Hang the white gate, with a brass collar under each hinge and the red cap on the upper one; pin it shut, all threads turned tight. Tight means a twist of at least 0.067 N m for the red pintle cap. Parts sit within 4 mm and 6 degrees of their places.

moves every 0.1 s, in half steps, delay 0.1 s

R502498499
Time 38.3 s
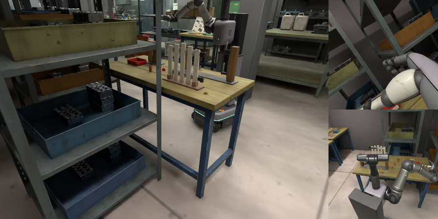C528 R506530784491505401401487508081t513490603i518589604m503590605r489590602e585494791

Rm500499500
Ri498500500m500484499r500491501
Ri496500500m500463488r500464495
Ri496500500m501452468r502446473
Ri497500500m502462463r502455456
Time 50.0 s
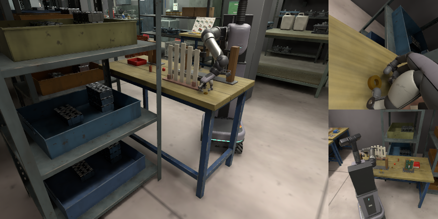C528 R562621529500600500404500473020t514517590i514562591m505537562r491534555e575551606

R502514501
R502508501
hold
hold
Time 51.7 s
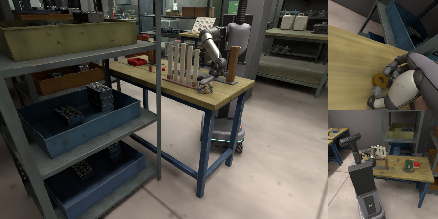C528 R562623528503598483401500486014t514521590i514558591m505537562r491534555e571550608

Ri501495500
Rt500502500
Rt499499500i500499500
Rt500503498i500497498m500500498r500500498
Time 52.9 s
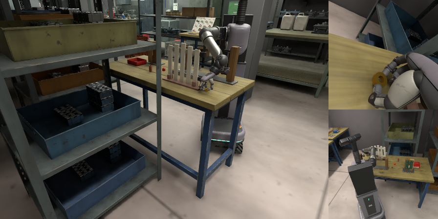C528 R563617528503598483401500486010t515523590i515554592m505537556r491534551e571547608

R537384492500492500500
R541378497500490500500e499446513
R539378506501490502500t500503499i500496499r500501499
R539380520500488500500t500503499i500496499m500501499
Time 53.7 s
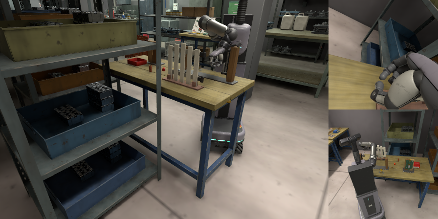C528 R573582530504598483403500476000t515529590i516547592m505536561r491534555e569529614

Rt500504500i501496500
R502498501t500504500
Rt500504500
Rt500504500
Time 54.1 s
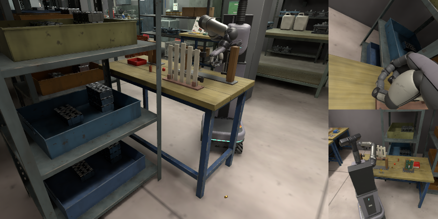C528 R574582530504598483403500476000t515532590i516543592m505537563r491534556e569528614

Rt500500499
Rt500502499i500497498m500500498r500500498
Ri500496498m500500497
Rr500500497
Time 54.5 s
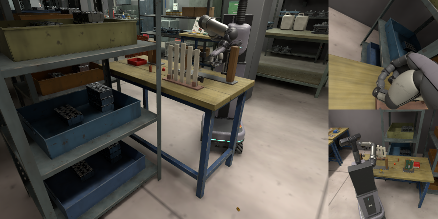C528 R574582530504598483403500476000t514533590i516543592m505537562r491534555e569528614

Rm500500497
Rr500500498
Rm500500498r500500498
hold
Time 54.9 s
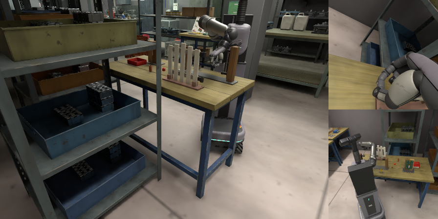C528 R574582530504598483403500476000t514533591i516542592m506537559r491534552e569528614

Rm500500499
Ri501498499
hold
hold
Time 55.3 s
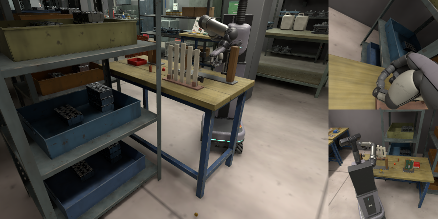C528 R574582530504598483403500476000t514533591i516542592m506537558r491534551e569528614

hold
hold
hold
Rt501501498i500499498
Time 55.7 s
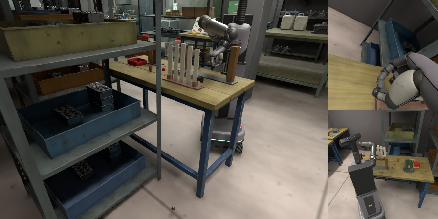C528 R574582530504598483403500476000t514533591i517542592m506537557r491534551e569528614

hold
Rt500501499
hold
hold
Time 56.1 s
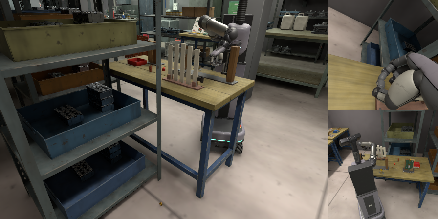C528 R574582530504598483403500476000t515533590i517542591m506537557r491534551e569528614

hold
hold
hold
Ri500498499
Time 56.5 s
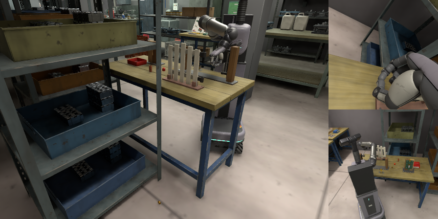C528 R574582530504598483403500476000t514533590i517542591m506537557r491534551e569528614

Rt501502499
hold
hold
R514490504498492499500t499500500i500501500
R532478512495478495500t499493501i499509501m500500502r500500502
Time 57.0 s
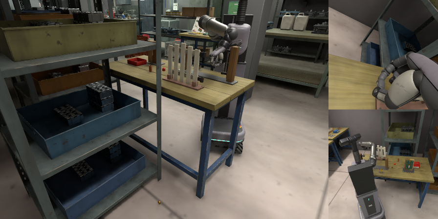C528 R574582530505598483403500476000t515533590i517542591m506537557r491534551e569528615

R547466518494464493500t499487500i498517501m500500504r500500504
R555460520493458491500t499485502i497517501m500500505
R558458521493456491500i498512500
R557458519493458491500t500494500
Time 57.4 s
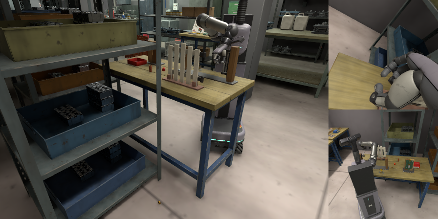C528 R580578532511598482408502460011t514523590i515556592m506537561r491534554e566526619

R557460519493458491500
R557460519493458491500
R557460519491456490500
R557460519491456490500
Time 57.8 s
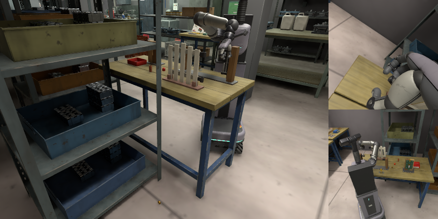C528 R590571535520596482421505439020t514517590i514562592m506537563r491534555e562524624

R557460519493456491500
R557460519493456491500
R559460517493458491500
R559460517493458490500
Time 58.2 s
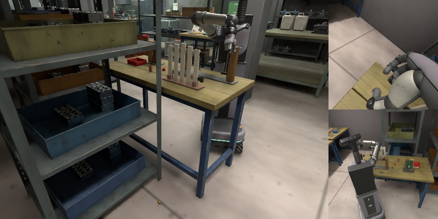C528 R599565538530594484440505420020t514517590i514562592m506537563r491534555e558523628

R559460517493458490500
R559460519493456491500
R559462519492456492500
R557462517492456492500
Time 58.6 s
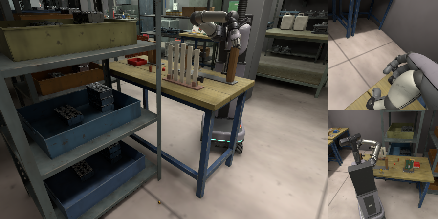C528 R609558541538592489462504408020t514517590i514562592m506537563r491534555e557523629

R557460517493458490500
R557460517493458490500
R547470514494466493500
R529482508
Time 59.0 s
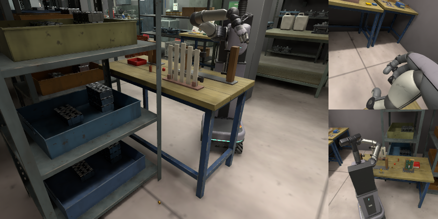C528 R619551544545589495487501401020t514517590i514562592m506537563r491534555e557525629

R513492503499492498500
hold
R502498501
hold
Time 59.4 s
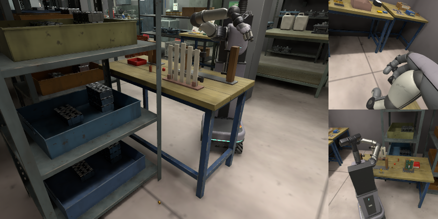C528 R623549545547588498496500400020t514517590i514562592m506537563r491534555e557525628

hold
hold
R504500501
R504502501
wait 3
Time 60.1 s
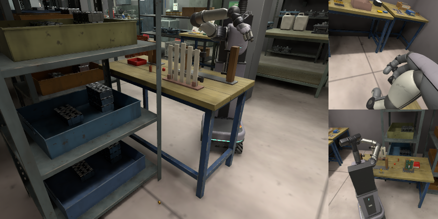C528 R623549545547588498496500400020t514517590i514562592m506537563r491534555e557525628

R522496496500512508500
R542496492502526516500
R560494491504536522500
R564494490505540524500
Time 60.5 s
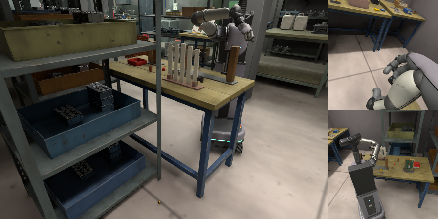C528 R625549544544590496490501401020t514517590i514562592m506537563r491534555e560522626

R564494490505542524500
R557494490504540522500
R542496492502528516500
hold
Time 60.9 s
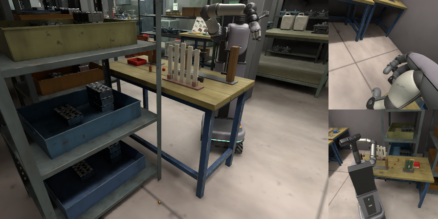C528 R635549542530595490467501406020t514517590i514562592m506537563r491534555e574513621

R506498500
hold
hold
hold
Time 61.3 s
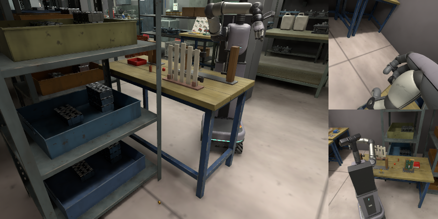C528 R637549542526596489461500408020t514517590i514562592m506537563r491534555e579511620

R522500521501486498500
R541500541500470494500
R556500557502458491500
R559498562502454491500
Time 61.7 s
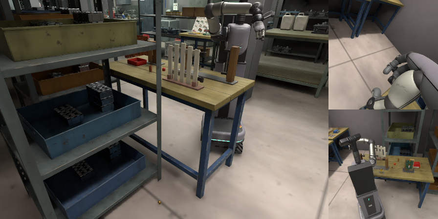C528 R640549544528596491467501406020t514517590i514562592m506537563r491534555e578511620

R561498562502454491500
R563498561502454491500
R561500562502454491500
R561500562502454491500
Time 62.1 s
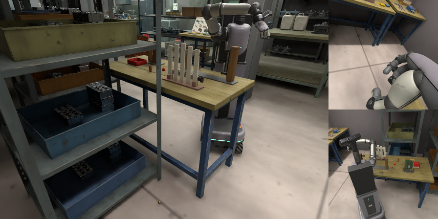C528 R651549555534594500493502400020t514517590i514562592m506537563r491534555e574513621

R561500560501454489500
R561498560501454489500
R561500562502454491500
R563500561502454491500
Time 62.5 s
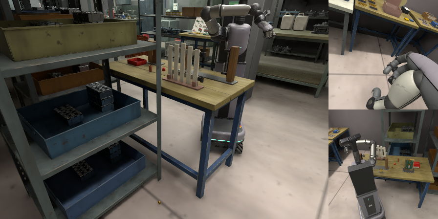C528 R661549565537592510521503402020t514517590i514562592m506537563r491534555e573516619

R563500561502452491500
R563500561501452489500
R562498559501454489500
R559498556502456491500
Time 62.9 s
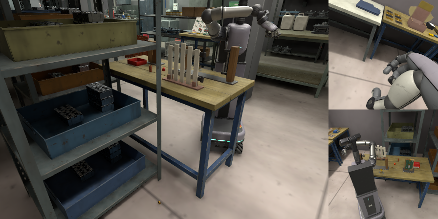C528 R671549576537590521547502412020t514517590i514562592m506537563r491534555e574520616

R542500540502470493500
R523500523
hold
R501500504500498500500
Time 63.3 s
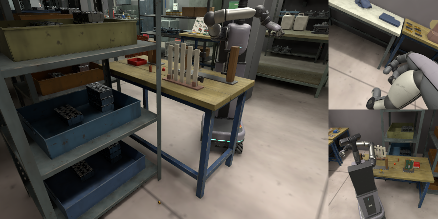C528 R679549583536588529563500423020t514517590i514562592m506537563r491534555e577523612

hold
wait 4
R500500500
hold
hold
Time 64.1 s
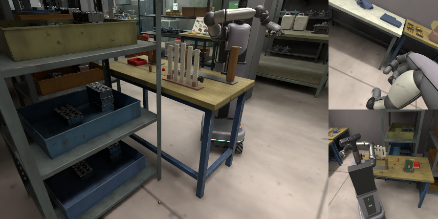C528 R679549584536588530564500423020t514517590i514562592m506537563r491534555e577523612

hold
hold
B499502497
B497507493
B494513488
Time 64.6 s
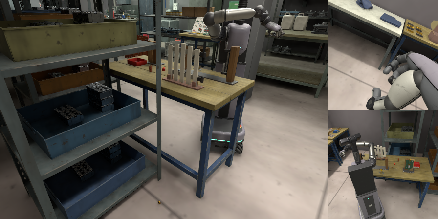C528 R679549584537588530563500423020t514517590i514562592m506537563r491534555e577524612

B491518483
B489522478
B487527473
B486532468
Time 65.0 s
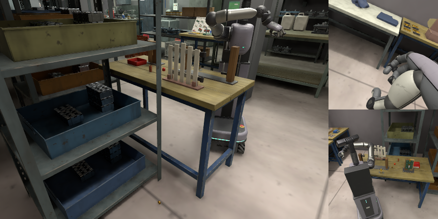C528 R682549584538588528559500419020t514517590i514562592m506537563r491534555e582523618

B484536464
B482540460
B480545455
B478549451
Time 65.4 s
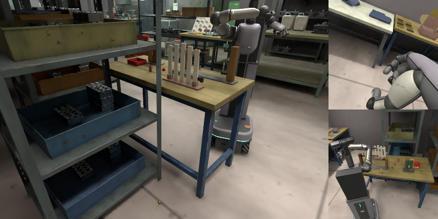C528 R689549585541588523550500413020t514517590i514562592m506537563r491534555e592524629

B477552448
B476555445
B475558442
B474561440
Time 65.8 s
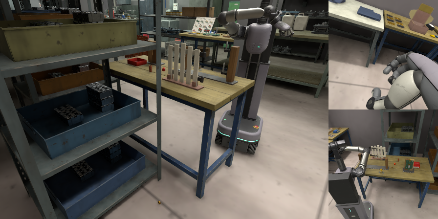C528 R698549585544588516535500406020t514517590i514562592m506537563r491534555e609524643

B473563438
B472565436
B471567434
B471568433
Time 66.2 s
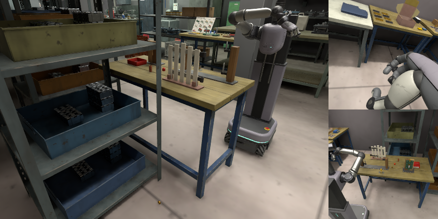C528 R710549582546588508517500401020t514517590i514562592m506537563r491534555e633524656

B471568432
B472569432
B471569432
B471568433
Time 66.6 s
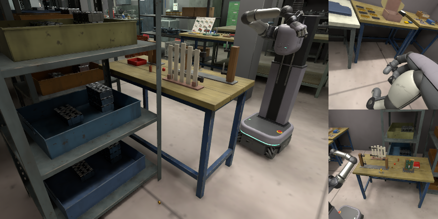C528 R721549577547588498496500400020t514517590i514562592m506537563r491534555e660524665

B471567434
B472566435
B473565436
B474563438
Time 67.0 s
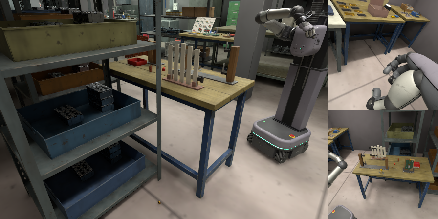C528 R731549570546588489477500403020t514517590i514562592m506537563r491534555e689524668

B474560440
B475557443
B476554446
B478550450
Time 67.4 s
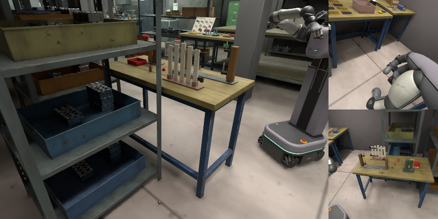C528 R738549562543588481460500409020t514517590i514562592m506537563r491534555e715524666

B479547454
B481543457
B483539461
B485534466
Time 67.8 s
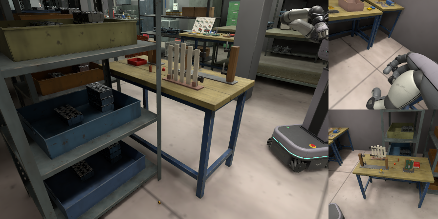C528 R742549555540588475447500415020t514517590i514562592m506537563r491534555e734524661

B486530470
B488525474
B490520479
B493515485
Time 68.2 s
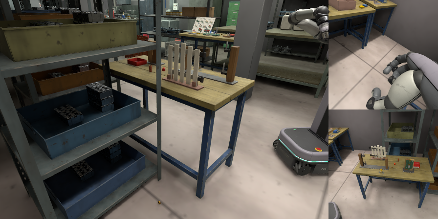C528 R745549550537588472440500420020t514517590i514562592m506537563r491534555e747524657

B495510490
B497505495
hold
hold
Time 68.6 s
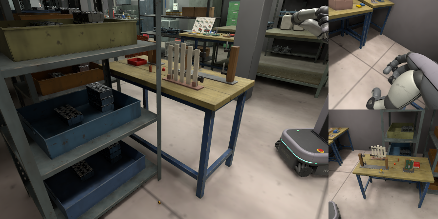C528 R745549549537588471438500421020t514517590i514562592m506537563r491534555e751524655

hold
hold
hold
R491532527498514501500
